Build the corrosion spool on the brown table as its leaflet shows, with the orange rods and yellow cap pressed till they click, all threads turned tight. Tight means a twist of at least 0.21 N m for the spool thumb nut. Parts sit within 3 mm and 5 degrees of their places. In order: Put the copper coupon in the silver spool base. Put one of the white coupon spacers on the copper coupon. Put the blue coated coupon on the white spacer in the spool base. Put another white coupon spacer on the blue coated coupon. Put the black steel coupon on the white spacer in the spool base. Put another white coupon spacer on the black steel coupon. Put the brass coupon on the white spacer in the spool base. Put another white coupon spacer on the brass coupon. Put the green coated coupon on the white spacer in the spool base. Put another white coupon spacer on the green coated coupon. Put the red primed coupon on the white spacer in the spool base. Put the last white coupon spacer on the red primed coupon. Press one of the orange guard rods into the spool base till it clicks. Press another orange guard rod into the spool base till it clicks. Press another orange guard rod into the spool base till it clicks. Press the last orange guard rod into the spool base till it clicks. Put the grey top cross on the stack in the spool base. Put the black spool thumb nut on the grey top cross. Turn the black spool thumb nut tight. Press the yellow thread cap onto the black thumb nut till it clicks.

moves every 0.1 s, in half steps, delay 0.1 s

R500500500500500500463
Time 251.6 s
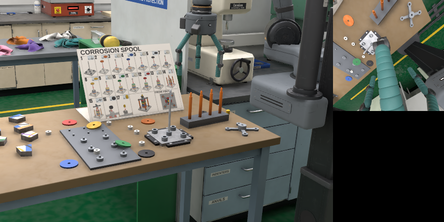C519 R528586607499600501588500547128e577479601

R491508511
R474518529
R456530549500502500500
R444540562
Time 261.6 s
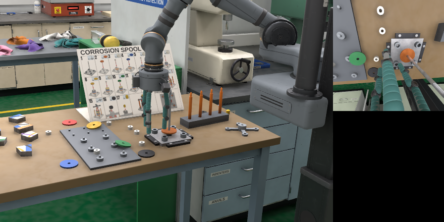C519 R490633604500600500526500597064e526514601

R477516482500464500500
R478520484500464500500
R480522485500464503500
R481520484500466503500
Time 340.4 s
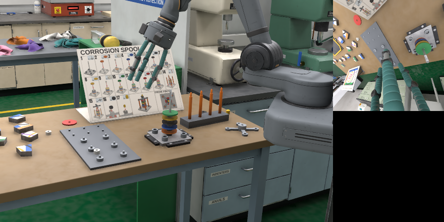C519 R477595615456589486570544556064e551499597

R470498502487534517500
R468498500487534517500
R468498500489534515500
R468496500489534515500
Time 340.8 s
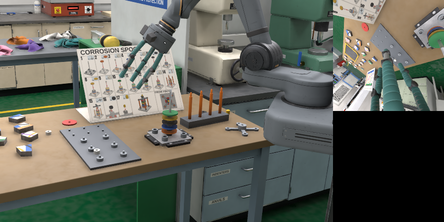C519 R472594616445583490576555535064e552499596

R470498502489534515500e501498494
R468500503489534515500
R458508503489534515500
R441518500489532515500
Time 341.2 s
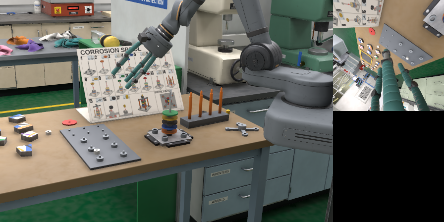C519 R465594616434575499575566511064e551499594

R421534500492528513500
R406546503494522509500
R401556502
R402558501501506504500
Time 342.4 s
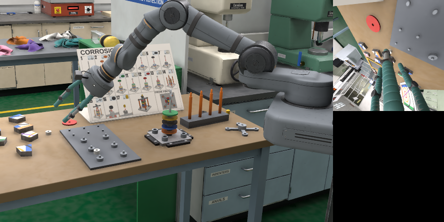C519 R411628616429570508570571493064e507540596

R438532500
R442530497
R453526499
R467518502
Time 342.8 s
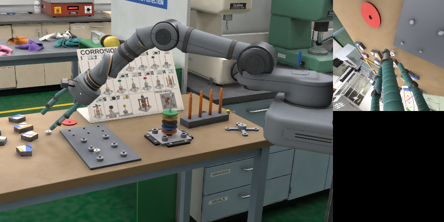C519 R401634616429570507569572492064e502552594

R481510504
hold
hold
hold
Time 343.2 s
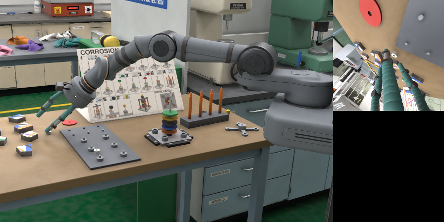C519 R397636616428569508569572492064e501561592

hold
R500500500500500500474
R500502500
R500512500
R499526498
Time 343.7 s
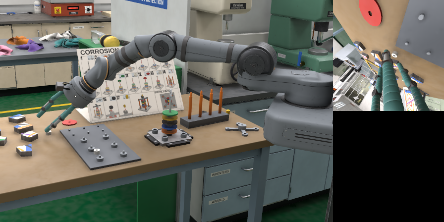C519 R397636617428569508569572492055e501561592

R499530498
R499524498
R500514500
hold
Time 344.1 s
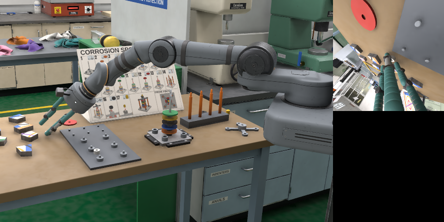C519 R397642616428569508569572492038e501567593

hold
hold
hold
R500502500500500500480
hold
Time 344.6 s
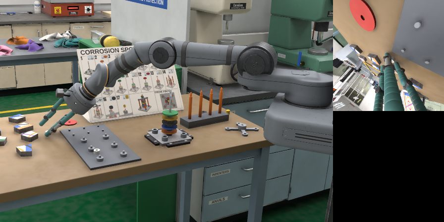C519 R397642616428569508569572493038e501567593

hold
hold
hold
hold
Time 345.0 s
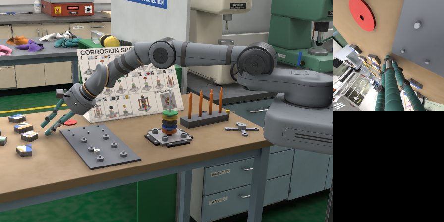C519 R397642616428569508569572493024e501567592

hold
R500500500500500500504
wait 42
R503486500500496500500
R507464503500492500500
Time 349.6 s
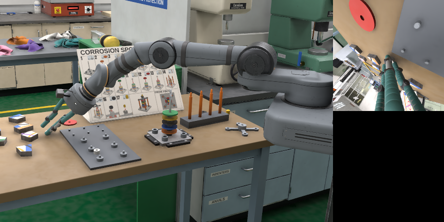C519 R397642616428569507569572493023e501567593

R522456507500488500500
R545470512499488498500e525430546
R563484519499488498500e535434556
R577492526499486498500
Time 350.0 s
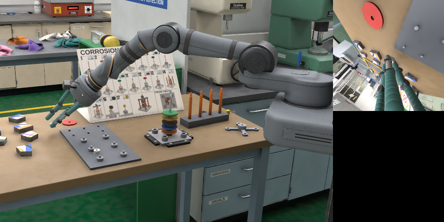C519 R403635618428570503570572498023e503555598

R591494528498482501500
R601496528498480501500
R604498532497480500500
R603502527499480498500
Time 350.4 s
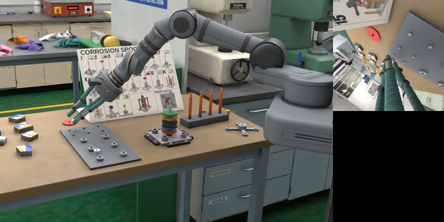C519 R423633624428569495569572507023e516545611

R601508524499482498500
R600514527497482500500
R601520531497480500500
R593522527497482500500
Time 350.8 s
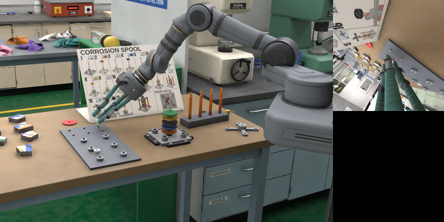C519 R447636631430569484567572516023e534541625

R582524522499484498500
R565522515499486498500
R543518511499490498500
R522510507
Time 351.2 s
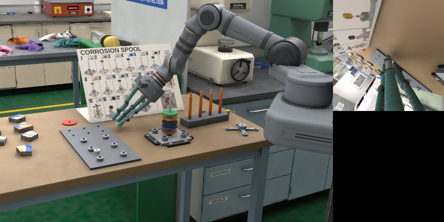C519 R461640634432569477566572522023e541542632

R508504501
hold
hold
R500502500
hold
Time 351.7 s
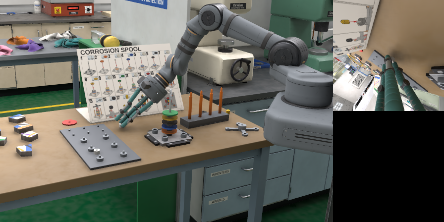C519 R462640635432570477566572522023e542542633

hold
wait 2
R500504500
R500510500
R500510500
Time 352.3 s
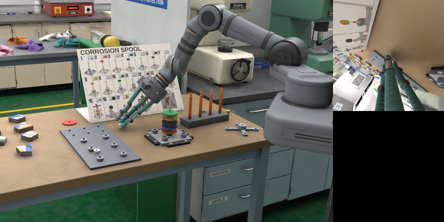C519 R462641635432570477566572522023e541543633

R500508500
hold
R500502500
hold
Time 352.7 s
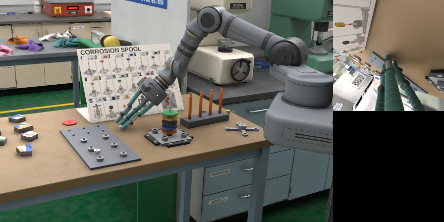C519 R462643635432570477566572522023e541544633

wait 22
R500500500500500500531
R500498500
hold
R500494500
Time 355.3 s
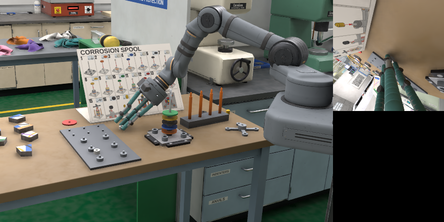C519 R462643635432570477566572522031e541544633

R500486500502496496500
R500480500504494492500
R499486498510488486500
R499496496514484478500
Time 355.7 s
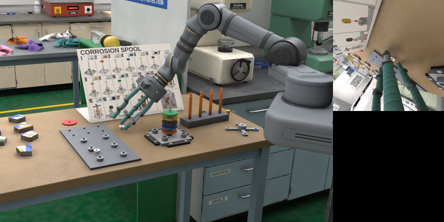C519 R462639635436573476568569526055e540539632

R498502497517482476500
R496502498517482476500
R500504500519482474500
R500502500519482474500
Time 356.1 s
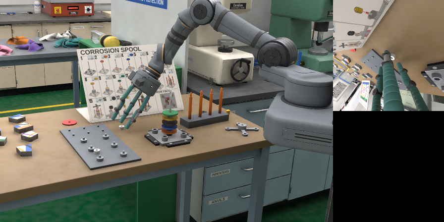C519 R461639634450584477573555541055e533536628

R500502497517482473500
R500504500517482473500
R500504500519482474500
R500504500519480474500
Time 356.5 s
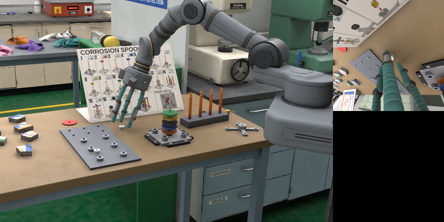C519 R461640634469594483575535556055e525536622

R500502500519480474500
R500502500519482474500
R501500502515484477500
R501500502513488481500
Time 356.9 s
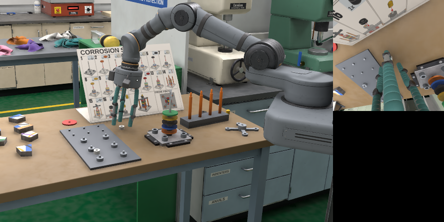C519 R461640634491599494570511571055e515543614

R502502499511492487500
R500502497507494493500
R500500500504496495500
hold
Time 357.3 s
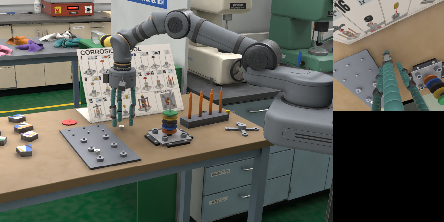C519 R462640635499600500566500575055e512547611

hold
hold
R498518501500500500460
R498532504500500500460
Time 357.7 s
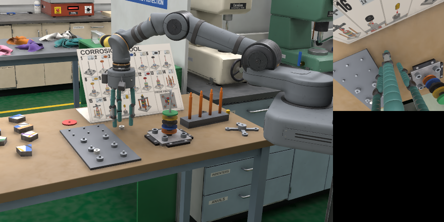C519 R462640635500600500566500575055e511548611

R497526502500500500460
R498508501500500500462
R500500500
hold
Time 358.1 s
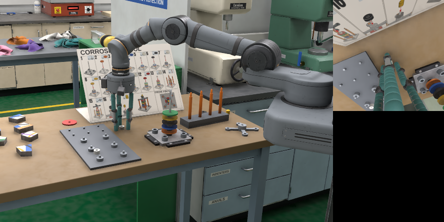C519 R461645635501600500566500575033e511551611

hold
hold
hold
R502496499498500501492
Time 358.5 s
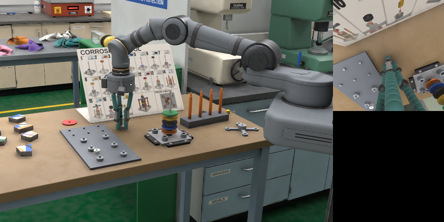C519 R461645635501600500566500575018e511551611

R504472499
R512442496
R535422487
R561418479502500499500
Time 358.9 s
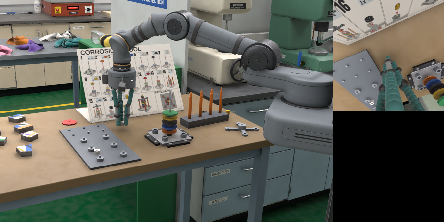C519 R462639635500600500566501575017e513545611

R575418474
R578420471
R579420473
R579420473
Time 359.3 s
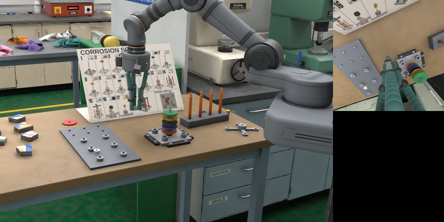C519 R478619629498600501566500575017e529517606

R581420472
R581422472
R576424473
R569432476
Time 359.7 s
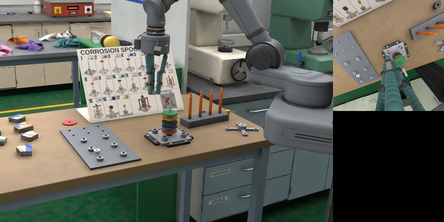C519 R495602623498600501566500575017e547502600

R549464482
R529496489
R511510495
hold
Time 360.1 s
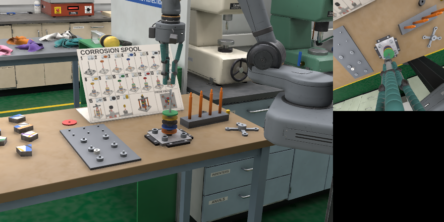C519 R504596620499600501566500575017e554499597

hold
hold
hold
hold
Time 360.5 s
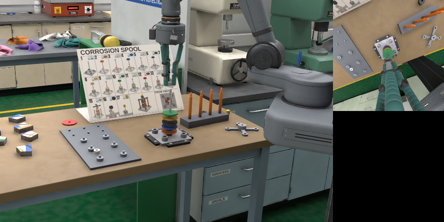C519 R504596620500600500566500575017e554499597

hold
R506502491
R512506482
R511506485
R504506492
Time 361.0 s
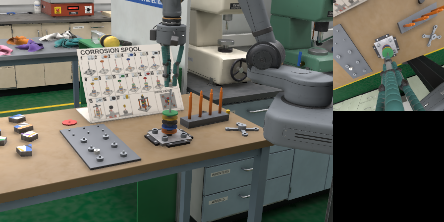C519 R505597618500600500566500575017e555499596

R500506497
R500508500
R500508500
R501508502
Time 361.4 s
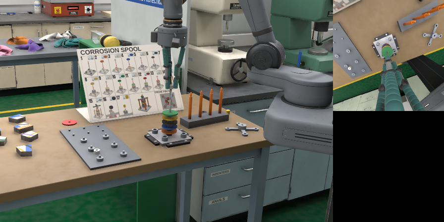C519 R506599617500600500566500575017e554499596

R501510502
R500516500
R500534500
R500554500
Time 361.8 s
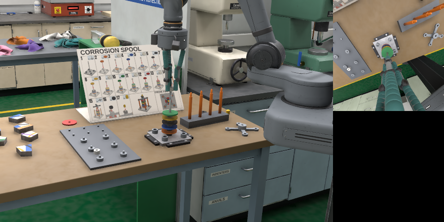C519 R506602617500600500566500575017e553500597

R498570501
R501576502
R501562502
R501540502
